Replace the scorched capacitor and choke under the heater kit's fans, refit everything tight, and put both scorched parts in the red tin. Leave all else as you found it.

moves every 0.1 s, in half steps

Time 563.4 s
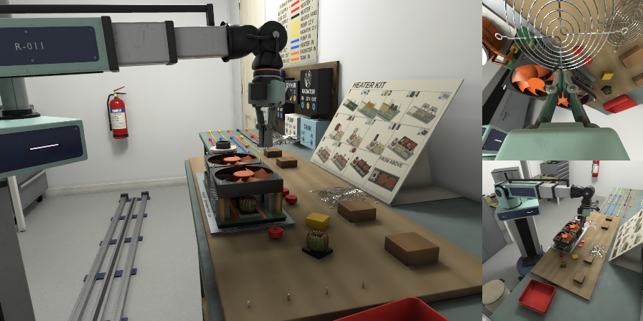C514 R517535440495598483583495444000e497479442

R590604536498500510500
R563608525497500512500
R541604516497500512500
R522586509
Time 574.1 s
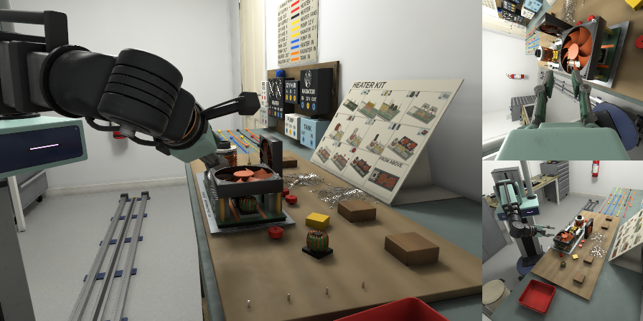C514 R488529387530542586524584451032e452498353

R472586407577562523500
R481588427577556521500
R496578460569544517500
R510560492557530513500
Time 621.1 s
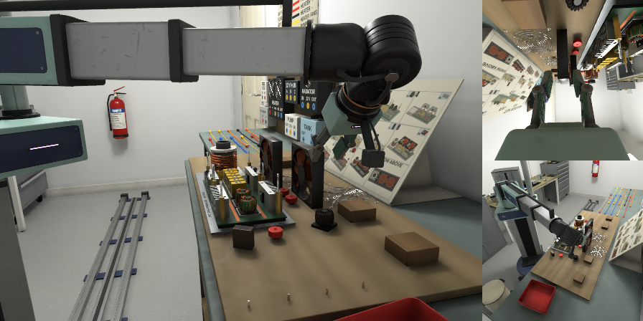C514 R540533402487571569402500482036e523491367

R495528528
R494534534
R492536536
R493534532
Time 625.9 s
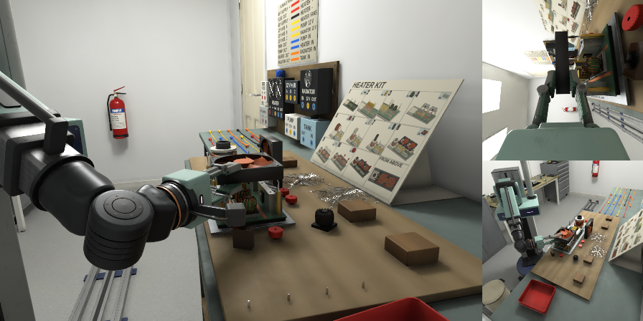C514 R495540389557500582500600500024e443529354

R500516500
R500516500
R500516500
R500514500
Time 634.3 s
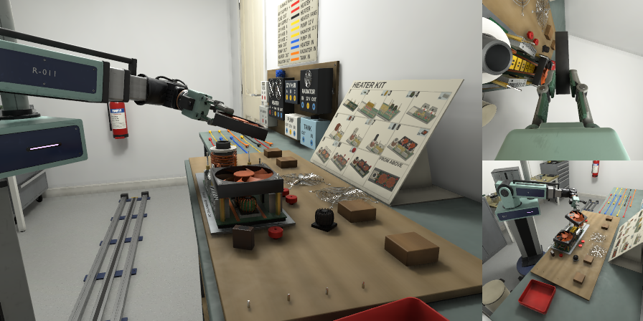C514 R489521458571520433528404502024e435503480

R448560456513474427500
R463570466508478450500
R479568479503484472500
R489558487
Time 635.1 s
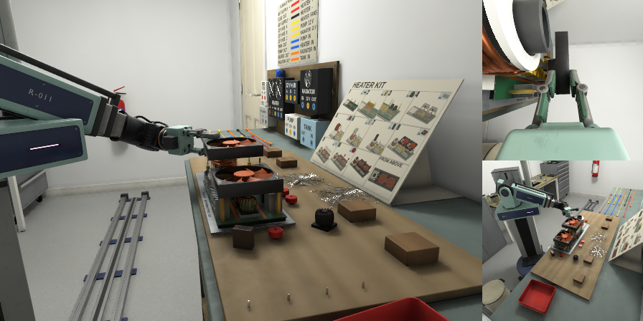C514 R483536452582500443500400499024e422525467

R500500500498500500500
hold
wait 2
R500502498
R500504498
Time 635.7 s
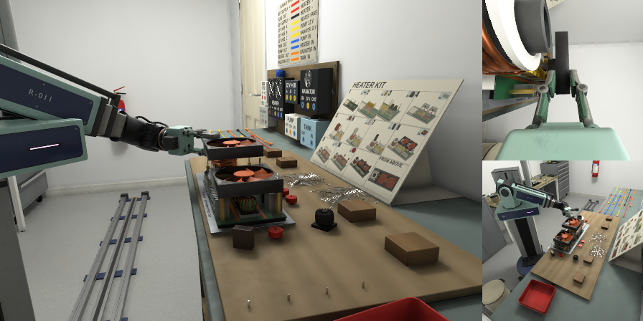C514 R483536452582500443500400500024e422525467

R500506498
R500510500
R500512500
R500514500
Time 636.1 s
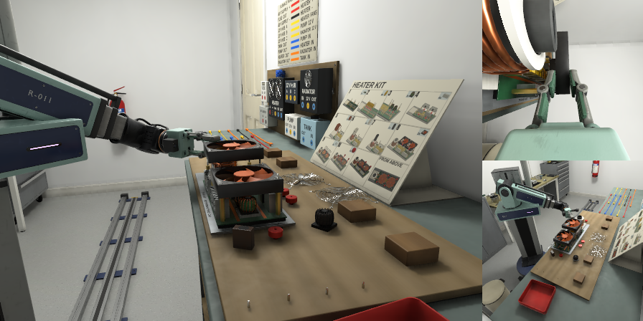C514 R483537452582500443500400500024e422527467

R500514500
R500516500500500500500
R500516500
R500516500
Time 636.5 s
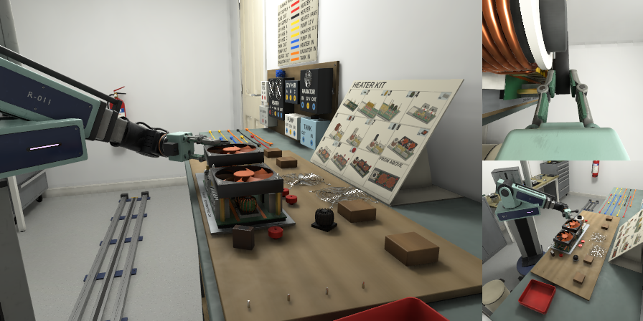C514 R483540452583499444500400500024e422529467

R500516500
R500516500
R500514500
R500514500
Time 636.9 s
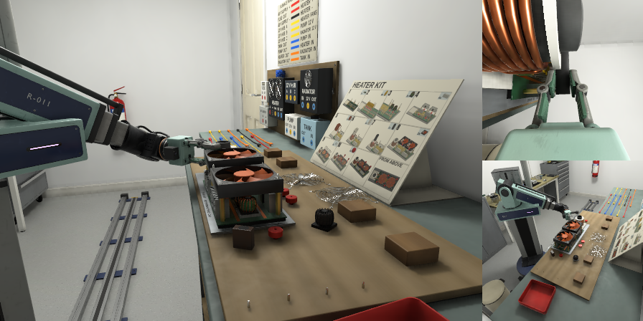C514 R483543452583499444499400500024e422531467

R500514500
R500516500
R500514500
R500510500
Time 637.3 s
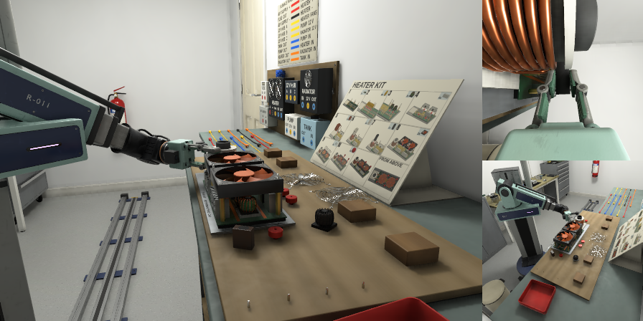C514 R483545452583499444499400501024e422533468

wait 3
R500500500500500500510
R500500500500500500507
hold
hold
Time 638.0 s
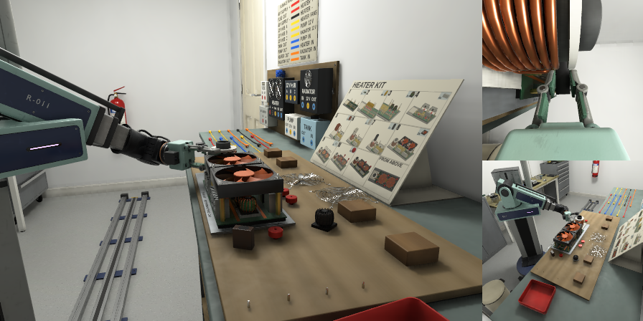C514 R483546452583500444500400500024e422534468

hold
hold
hold
hold
R496500502
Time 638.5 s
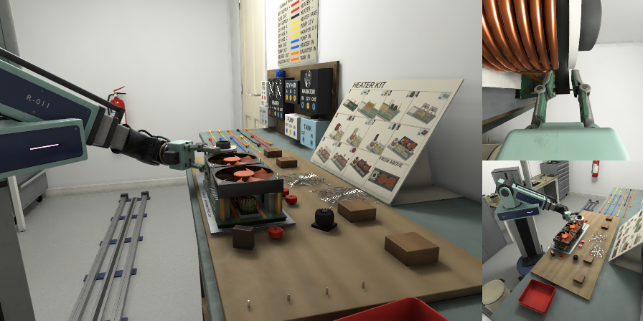C514 R483546452583499444500400500031e422534468

R483500511
R469500521
R450498534502500506500
R442494541503500514500
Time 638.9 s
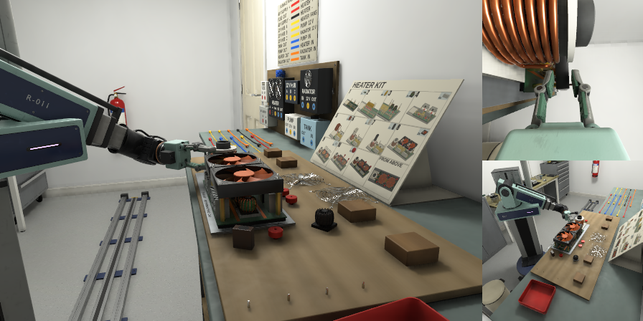C514 R480546454583500444500400500031e419533470

R448480540507504524500
R467464529514512535494
R500450510522522545500
R528440495530528551500
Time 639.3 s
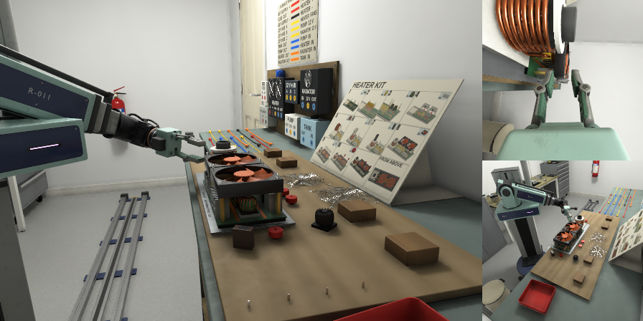C514 R473541460578517440517402493031e416521475

R555434484534530556500
R577434477539530560495
R597438474545526564489
R619450471551520570500
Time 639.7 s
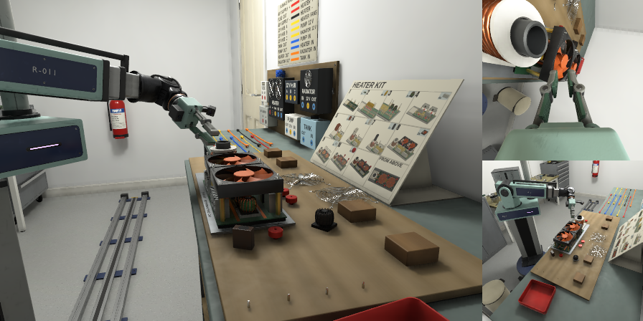C514 R484531457555553435544416469014e435497475

R637464472555512575500
R647492475555504575500
R651520477553496570500
R641556474545494562500
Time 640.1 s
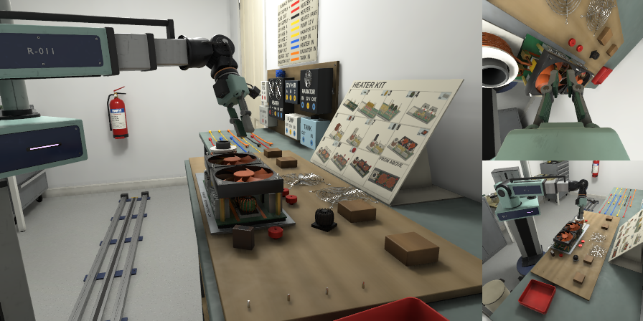C514 R506528452522586454570453447014e472480466

R627584474538494554500
R605604471532494547500
R585606470526496539500
R563594473523496531500
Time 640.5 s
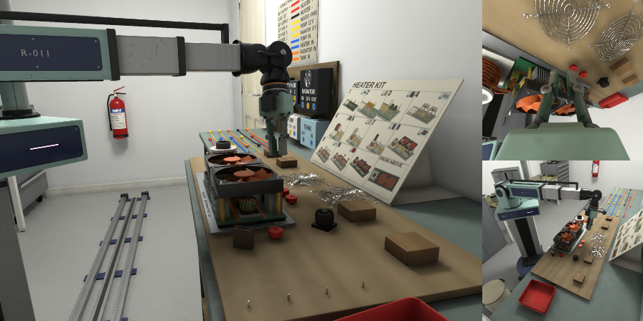C514 R525543448497596472581486443014e503487455

R543572478519496523500
R525546485513498515500
R512526493508498508500
hold
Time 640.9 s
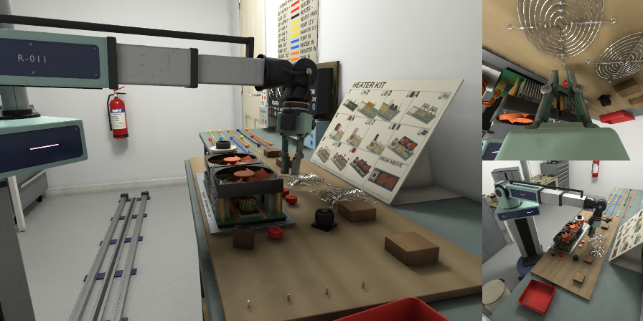C514 R530552445487597480582499443014e514495449

R502504500
hold
hold
R500512500
R500524500
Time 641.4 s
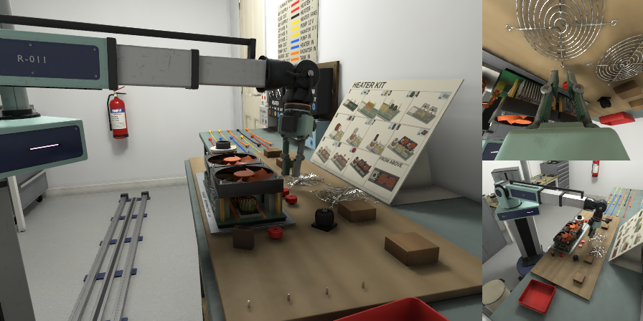C514 R530553445487597480583500444014e514496449

R500536500
R500538500
R500530500
R500518500
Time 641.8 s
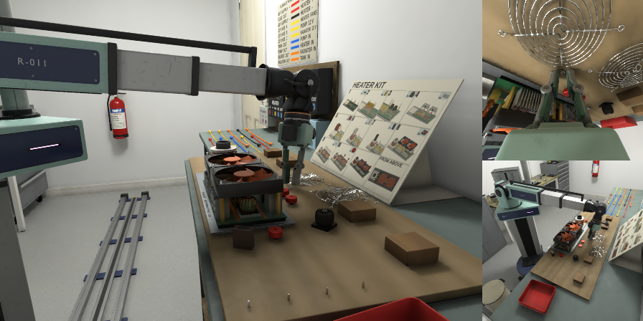C514 R530559445487597480583500444014e514501449

hold
hold
R500502500500500500485
hold
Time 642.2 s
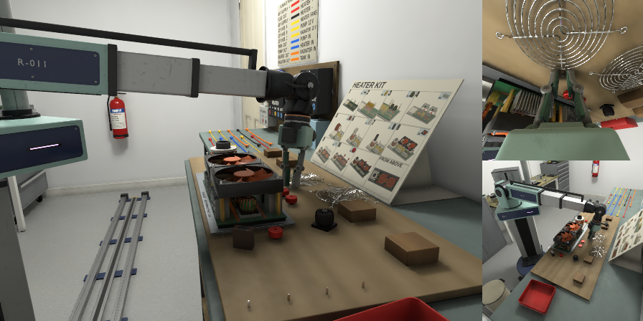C514 R530560445487597480583500444014e514501449

hold
hold
hold
hold
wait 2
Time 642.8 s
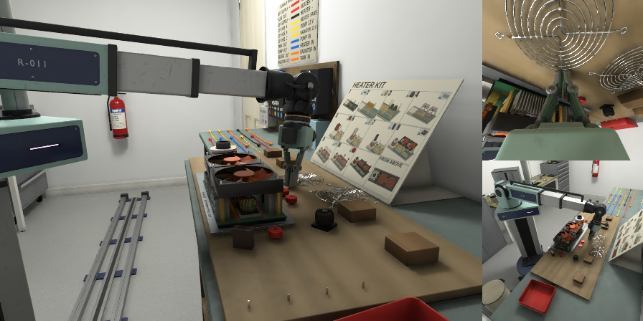C514 R530560445487597480583500444000e514502449

R500486500
R496468500500500498500
R482436497502498494500
R464410494504498490500
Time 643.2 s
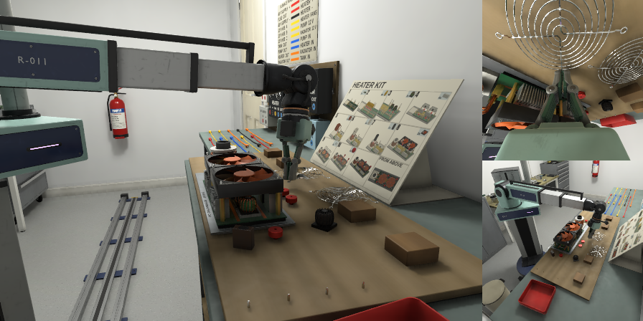C514 R529554445488597481583499444000e513498449

R441390485505498488500
R423382475505498488500
R410386462503498488500
R400394452
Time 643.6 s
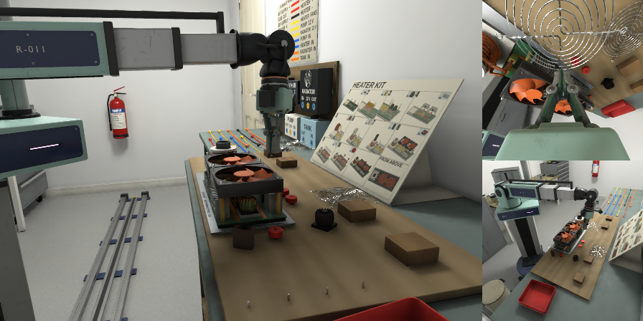C514 R519538442495598483583495445000e499482444

R389408441500500494500
R383426435
R377454432500502502500
R379482437498502508500
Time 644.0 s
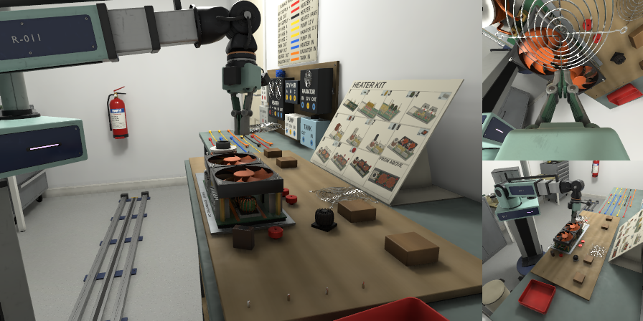C514 R499524430497599483583493445000e479471434

R396518447495502514500
R420544462495502516500
R451558476495502516500
R474558489
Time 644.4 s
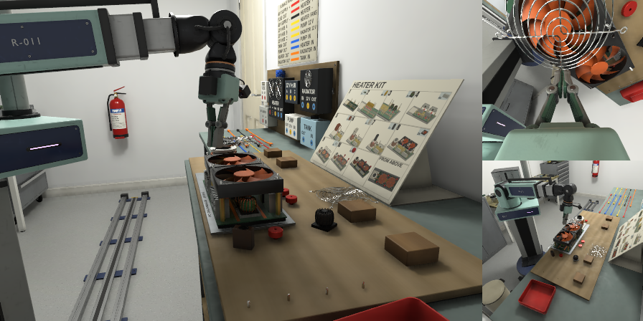C514 R487529425490598481583498444000e469475429

R490540496498500506500
R498524500
R500510500
R500504500
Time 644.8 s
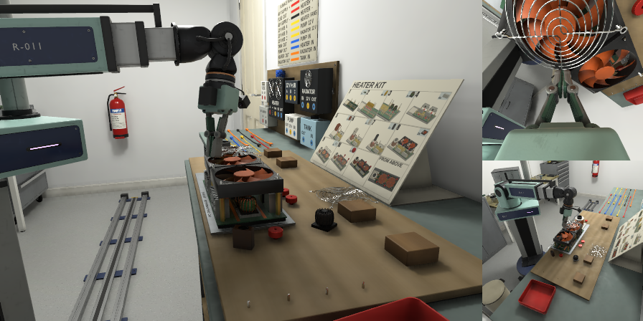C514 R486535424487597480583500444000e469480429

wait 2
R500506500
R500510500
R500516500
R500516500
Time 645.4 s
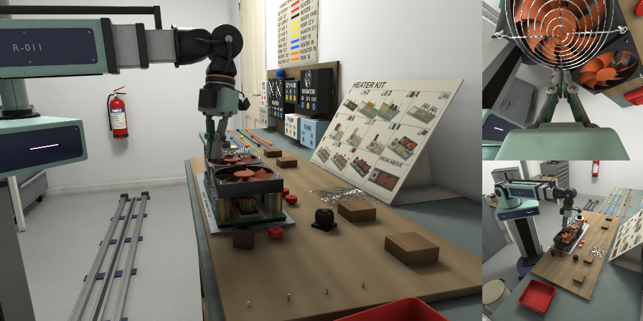C514 R486536424487597480583500444000e469481429

R500514500
hold
hold
hold
